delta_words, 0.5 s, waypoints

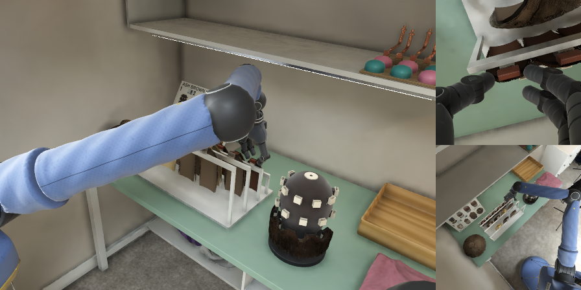R 177 660 1145, 12 97 22, -55 -12 83, 37, tips 0 -29 176, 15 29 178, -15 30 178. Base. Camera 850, 2 47 88, 100 -5 0

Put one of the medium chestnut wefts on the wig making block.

R right 1 down 7 close 7t500503500i500494500m500495500 B500500500
